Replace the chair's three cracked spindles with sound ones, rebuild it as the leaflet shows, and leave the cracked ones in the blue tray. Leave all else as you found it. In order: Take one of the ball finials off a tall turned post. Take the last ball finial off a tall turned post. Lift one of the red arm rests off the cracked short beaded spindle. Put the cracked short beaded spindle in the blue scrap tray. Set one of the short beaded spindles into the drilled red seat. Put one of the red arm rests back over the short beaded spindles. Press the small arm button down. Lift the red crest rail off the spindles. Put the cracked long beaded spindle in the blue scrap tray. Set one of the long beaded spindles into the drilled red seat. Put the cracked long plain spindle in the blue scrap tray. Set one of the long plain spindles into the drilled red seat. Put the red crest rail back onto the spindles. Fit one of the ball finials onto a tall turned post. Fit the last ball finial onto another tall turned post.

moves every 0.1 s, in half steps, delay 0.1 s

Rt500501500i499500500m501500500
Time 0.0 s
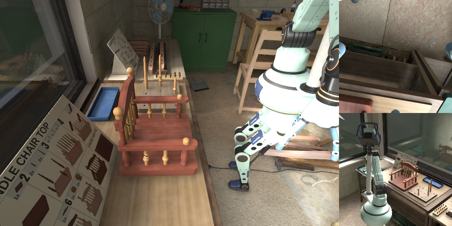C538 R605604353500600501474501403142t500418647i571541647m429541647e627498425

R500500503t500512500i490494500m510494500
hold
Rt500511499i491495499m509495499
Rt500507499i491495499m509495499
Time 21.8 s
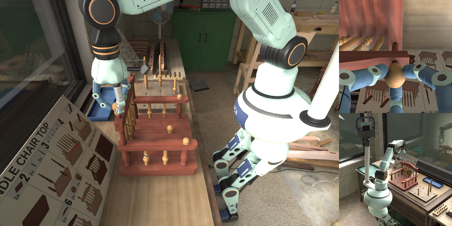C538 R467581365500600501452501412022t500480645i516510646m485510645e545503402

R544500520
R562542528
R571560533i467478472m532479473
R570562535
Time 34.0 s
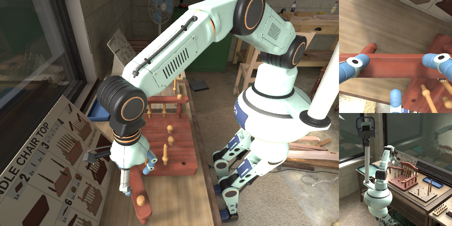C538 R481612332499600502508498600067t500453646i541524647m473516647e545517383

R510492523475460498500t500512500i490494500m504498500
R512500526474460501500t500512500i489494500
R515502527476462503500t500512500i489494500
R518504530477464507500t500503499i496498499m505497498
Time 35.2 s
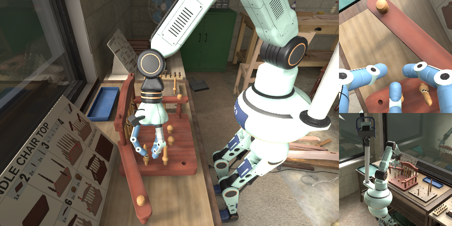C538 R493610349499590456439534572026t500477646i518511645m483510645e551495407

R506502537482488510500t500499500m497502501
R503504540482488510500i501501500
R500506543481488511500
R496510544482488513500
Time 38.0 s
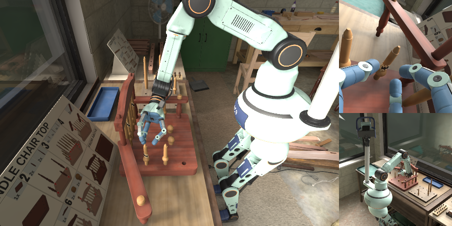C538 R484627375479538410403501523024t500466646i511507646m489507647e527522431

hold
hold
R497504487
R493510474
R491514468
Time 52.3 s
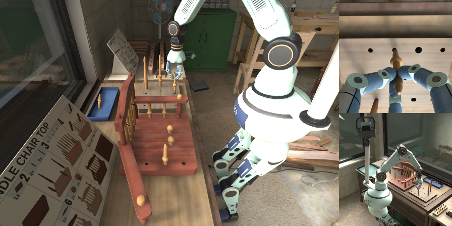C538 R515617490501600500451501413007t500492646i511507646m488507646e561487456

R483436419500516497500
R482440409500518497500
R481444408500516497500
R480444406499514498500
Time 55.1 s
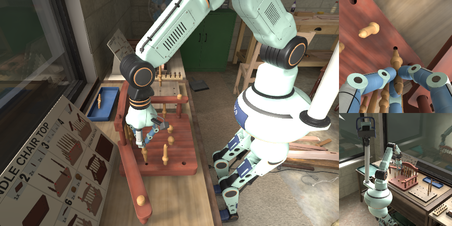C538 R484618366501600501407501463007t500492646i511507646m488507646e545504399

hold
R500502500
R500508497
R499514493
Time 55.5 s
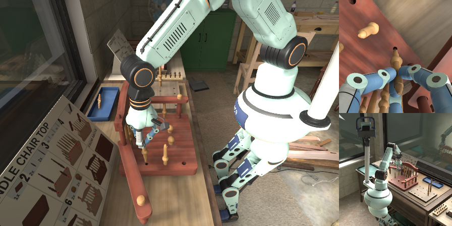C538 R484618366500600501407501463007t500492646i511507646m488507646e545504399

R499516493
R500516497
R500516500
R500516500
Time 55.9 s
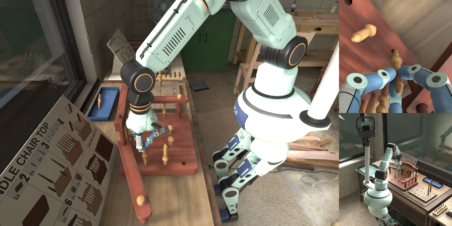C538 R484622365500600501407501463007t500492646i511507646m488507646e544506398

hold
hold
Rt500504498i488496494m514496493
Rt500504498i490495494m511497494
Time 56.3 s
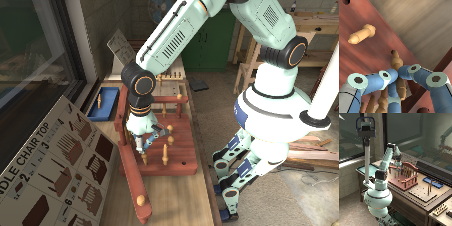C538 R484623365500600501407501463000t500496644i508505645m491504645e543507398

R500500500
R501510502t500499503i499498502m502500502
R505524506m501500502
R505522506t500500502m503499501
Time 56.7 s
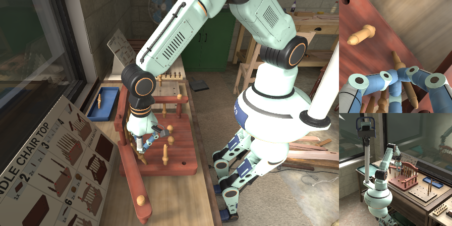C538 R484624365500600501407501463000t500496644i508506645m491505646e543507398

Ri495496499m506497499
Rt500503499i495497497m505498497
Rt500504498i493496496m507497496
hold
Rt500504498
Rt500500499i497497498m503498498
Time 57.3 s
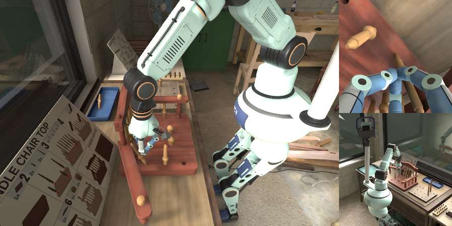C538 R485627365500600501407501463000t500496647i507505647m492505647e543508398

Rt500490500i505502499m495503499
Rt500483499i513507499m487508499
Rt500482500i514508499m487508500
Rt500487500
hold
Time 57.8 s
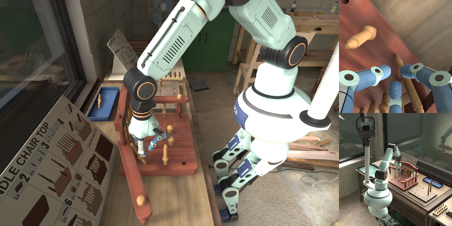C538 R485627365500600501407501463027t500478646i519511646m481511646e543508398

hold
hold
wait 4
R500502500498500501500
R498504501497500505500
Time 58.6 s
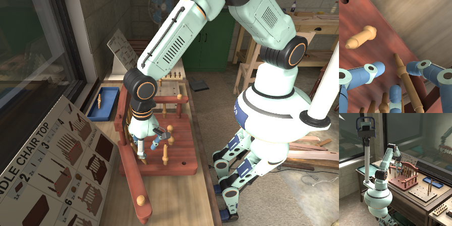C538 R485627365500600501407500463035t500474646i522513646m478513647e543508398

R498504501497500508500
R498504501495500510500
R497504500495500510500
R498504501495500507500
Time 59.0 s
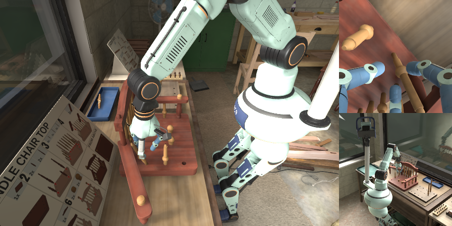C538 R485628365494600497407494463035t500474646i522513646m478513647e544506399

R498504501495500507500
R498506501497500508500
R497506500497500508500
R500504500497500508500
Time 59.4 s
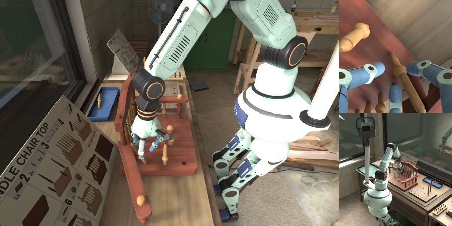C538 R484629366489599495408488463035t500474646i522513646m478513647e544505399

R498504501495500510500
R498504501494500508500
R498504501495500507500
R498506501497500508500
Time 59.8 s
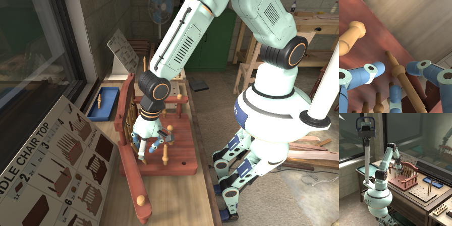C538 R483630366483598491409481464035t500474646i522513646m478513647e545504400

R497506500497500508500
R499506498495500507500
R497504500494500508500
R498504501495500510500
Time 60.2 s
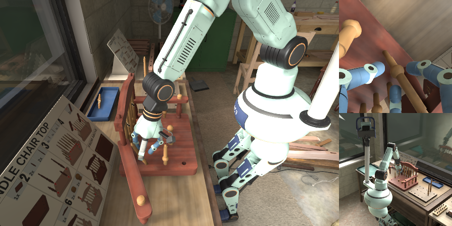C538 R483631365477596488410474464035t500474646i522513646m478513647e545503400

hold
hold
R499506498
R496512498
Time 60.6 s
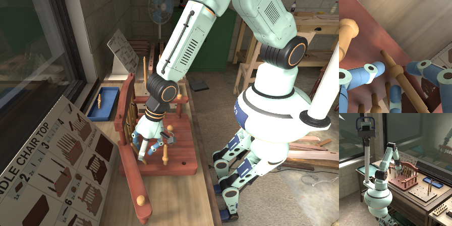C538 R483632365473595486411470465035t500474646i522513646m478513647e545504400

R493516498
R495514497
hold
R499502498
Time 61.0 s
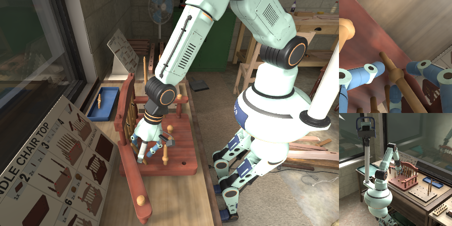C538 R482635365474595486411470465035t500474646i522513646m478513647e544506400

hold
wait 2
Rt500504500i496498500m505497500
hold
Rt500504500
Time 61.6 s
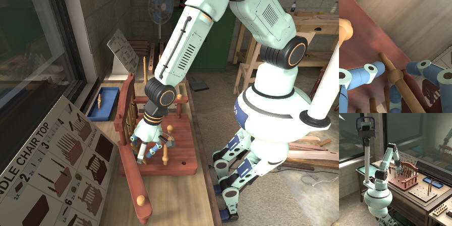C538 R481635365474595486411470465031t500476646i521512646m480512647e544506400

Rt500504500i496498500m505497499
Rt500504500i496498500m505497499
Rt500504500i496498500m505497500
Rt500504500i501500500m500501500
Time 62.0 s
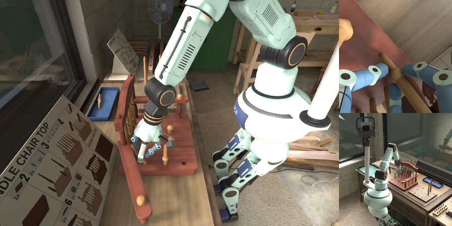C538 R481635365474595486411470465021t500481646i517510647m485508646e544506400

Rt500504500i501500500m499501500
Rt500501500i498499499m503499499
Rt500502498i492496497m507496497
Rt500502498m508495497
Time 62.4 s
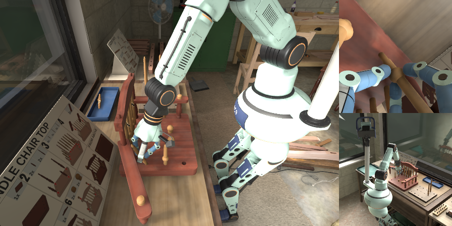C538 R481635365474595486411470465020t500484647i518510647m485509647e544506400

Rt500503498i492496497m507496497
hold
Rt500504499i494497498m506498498
hold
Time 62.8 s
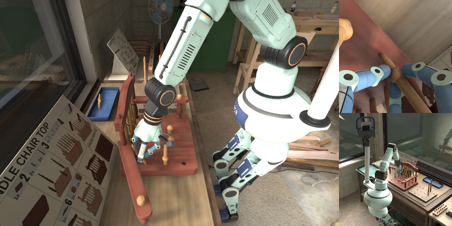C538 R481635365473595486411470465018t500483646i516509647m486508647e544506400

hold
hold
R505500503
R511498504
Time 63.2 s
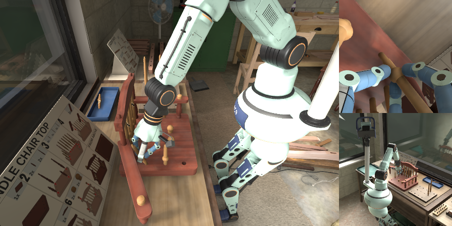C538 R482635365473595486411470465018t500484646i517509647m486508647e544506400

R512498505
R511500504
R511500504i493497497m507498497
R510500502
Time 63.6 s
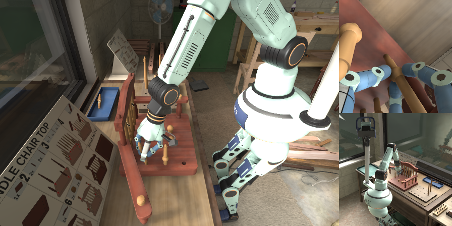C538 R484634366473595486411470465018t500484646i517509647m486508647e545504400

R507502502
hold
R500500500
hold
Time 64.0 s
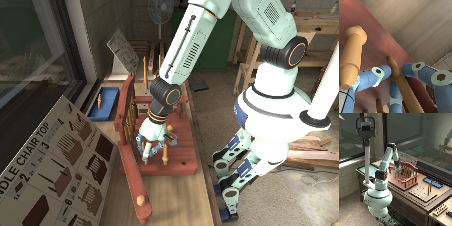C538 R485635366473595486411470465018t500484646i517509647m486508647e545504400

R500500500
R500508500
R501516502
R501520502
R501518502
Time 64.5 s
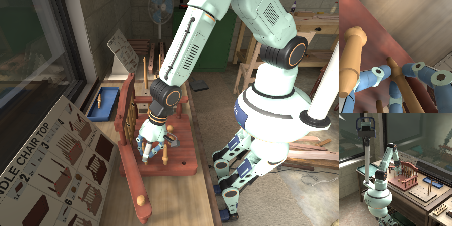C538 R485636366473595486411470465018t500484646i517509647m486508647e544505400

R500512500
R500504500
hold
hold
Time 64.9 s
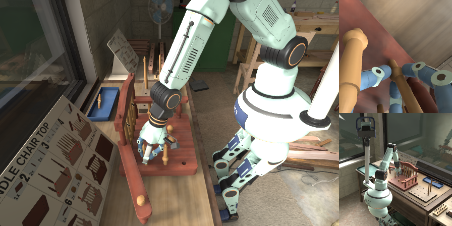C538 R485639366473595486411470465017t500484646i517509647m487508647e543506399

Rt500501499i494498498m505499498
Rt500501500i498499500m502500500
Rt500499500i501501500m499501500
Rt500497500i503502500m497502500
Rt500494500i504502500m496502500
Rt500492500i506504499m492504499
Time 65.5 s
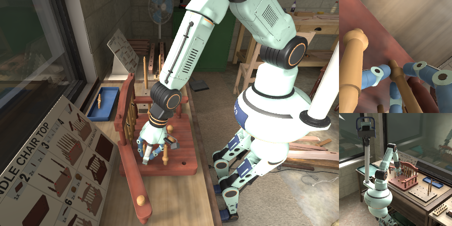C538 R485639366474595486411470465024t500481646i519511647m484510647e543507399

Ri503502500m494503500
Ri501501500
Ri499500500
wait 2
R499480498505500493500
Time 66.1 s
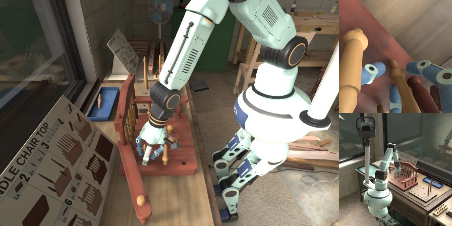C538 R485639366474595486411470465034t500475646i522513647m478513647e543507399

R497458497508500485500
R496446495510500481500
R496446495511500480500
R499450496510500481500
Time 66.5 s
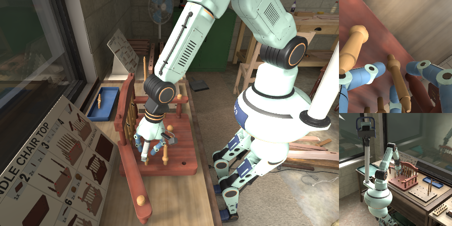C538 R485630366484598492409482463034t500475646i522513647m478513647e546503400

R499458496507500483500
R499474498505500490500
hold
hold
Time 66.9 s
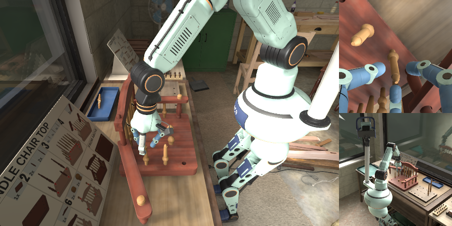C538 R485623366493600497407492463034t500475646i522513647m478513647e546503400

hold
hold
R499474498503500492500t500493501i505503500m494503500
R499448496508504485500t500481501i516509500m484509500
R505450490508526488500t500471500i525515500m475515500
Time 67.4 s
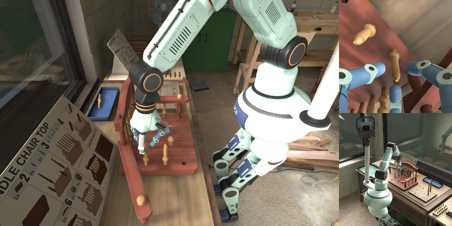C538 R485619365497600499407497463040t500472647i524514647m476514647e546502400

R514466483506548492500t500474500i524514500m477514500
R519482479505560496500
R517494477504562499500
R516500478504562502500
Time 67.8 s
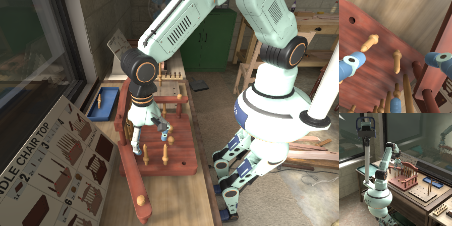C538 R488612362502600503400502499097t500443647i549529647m452528647e548502397

R514500477503562503500
R513500475501562504500
R512498474500562506500
R505494469500564506500
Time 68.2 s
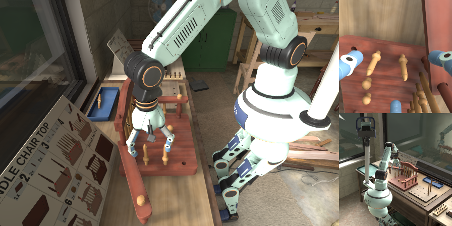C538 R491612357501600504410499545100t500442647i550529647m450529647e550501395

R494486463500564506500
R479476449501564504500
R467468441498566504500
R470474441498566504500
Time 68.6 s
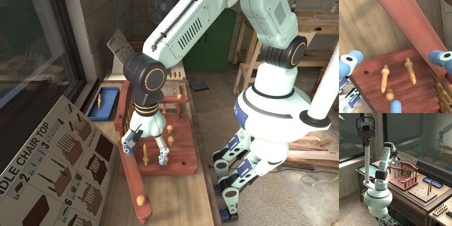C538 R488608347499600505442495582100t500442647i550529647m450529647e549505390

R477480449498566504500
R479480452498568504500
R483482456498564504500
R487502464498552504500
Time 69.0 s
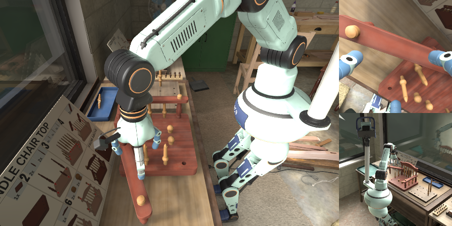C538 R483603336498600505490495599100t500442647i550529647m450529647e547513384

R490526474500538503500
R495544485500522503500
R499550496
R500532500
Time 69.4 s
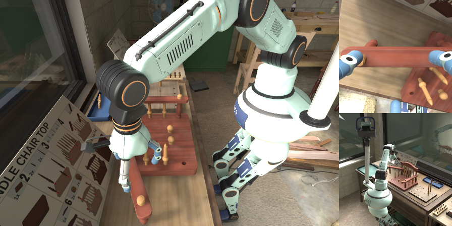C538 R481608331497600505514495599100t500442647i550529647m450529647e546518381

hold
R500500500
hold
R500502500
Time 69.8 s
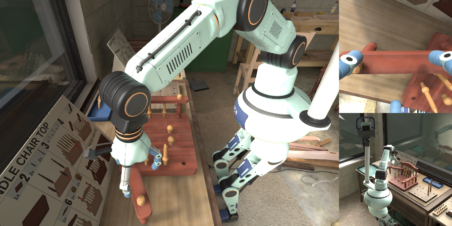C538 R481612331497600505514495599100t500442647i550529647m450529647e545519380

R498516501500500497500
R498530501
R497536500500500497500
R497532500
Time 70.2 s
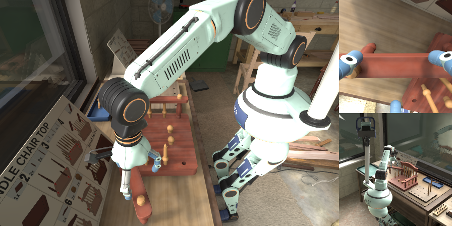C538 R481617331499600505514495599100t500442647i550529647m450529647e544523380

R498530501
R501528502
R500516500
hold
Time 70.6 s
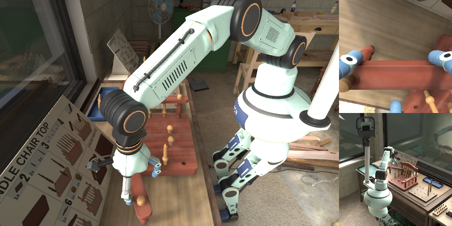C538 R481623331499600505514495599100t500442647i550529647m450529647e543525379

hold
hold
Rt500509500i492495500m517490500
Rm515491501
Rm515491501
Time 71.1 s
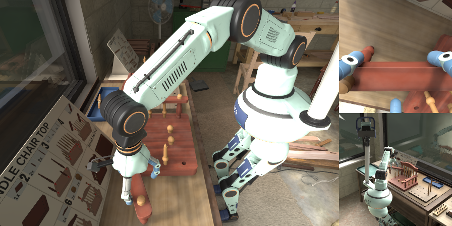C538 R481623331499600505514495599083t500449647i545526647m461523647e543526379

Rm513492500
Rm513492500
Rm513492499
hold
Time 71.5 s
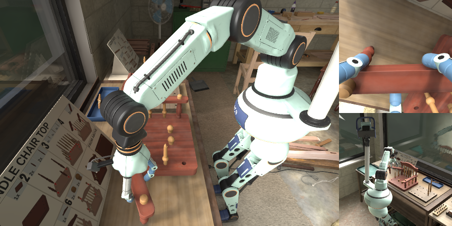C538 R481623331499600505514495599069t500451647i543524647m475514648e543526379

Rm511494498
Rt500501499i497500499m514493495
Ri495501499m517491494
Rt500503499i493502499m518491492
R500500500t500504499i492502498m519491491
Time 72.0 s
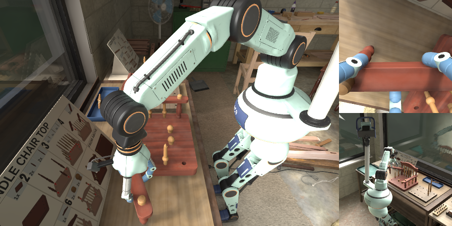C538 R481623331499600505514495599067t500450646i544524646m478513648e543526379

Rt500505500i490503499
R500492500
R498478501497500500500
R498468501496500498500
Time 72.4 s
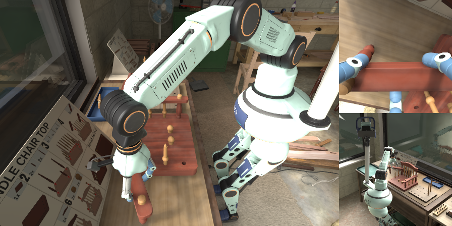C538 R481621331499600504514496599067t500451646i544524646m478513648e543524380

R498464501496500498500
R497466500
R497468500497502500500
R510476505497492500500
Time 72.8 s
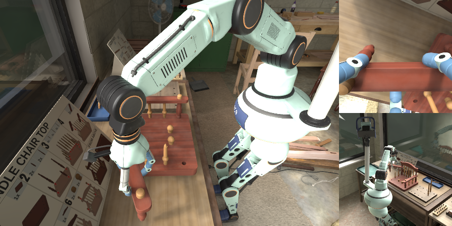C538 R480615331500600502514498599067t500451646i544524646m478513648e544522381

R530488516499474498500
R545496527499458498500
R551498535500450500500
R552498542500448500500
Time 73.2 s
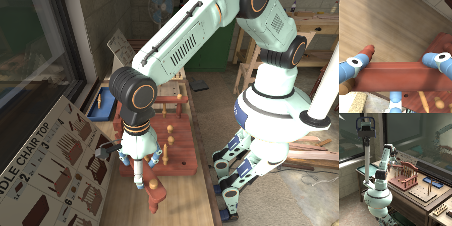C538 R489612337500600501487499599067t500451646i544524646m478513648e548510385

R549498547502446499500
R542500551502448499500
R536500556502446499500
R530498559500448500500
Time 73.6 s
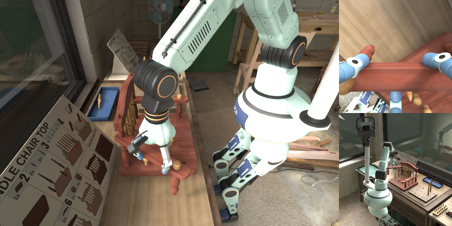C538 R499612348500600501448499585067t500451646i544524646m478513648e554500392

R526498560500448500500
R518498561502450499500
R510500557502452499500
R506502550502460499500
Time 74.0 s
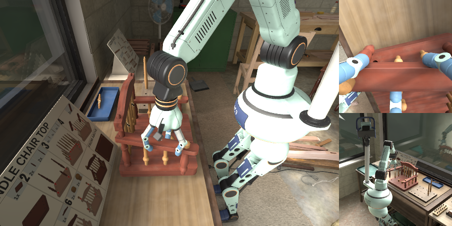C538 R503612361500600501420500560067t500451646i544524646m478513648e556493399

R504502541502466499500
R501500528500478500500
R499500511500490500500
hold
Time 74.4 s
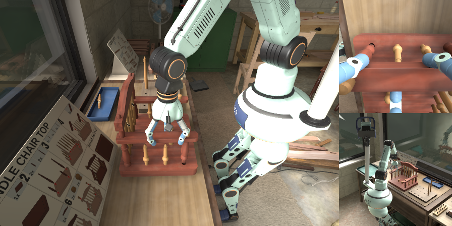C538 R503613367500600500411500546067t500451646i544524646m478513648e557492402

R500500500
hold
hold
R500500497503502500500
R499504496504504499500
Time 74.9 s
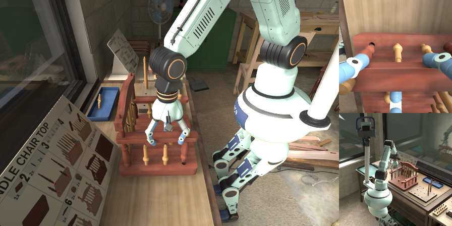C538 R503613367500600501411500545067t500451646i544524646m478513648e557492402

R499506493504504499500
R499504493504504499500
hold
hold
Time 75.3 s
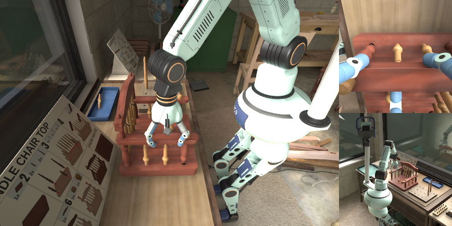C538 R503614366501600504412499548067t500451646i544524646m478513648e556494400

hold
R502500499
R502502499
R502504499
R500508500
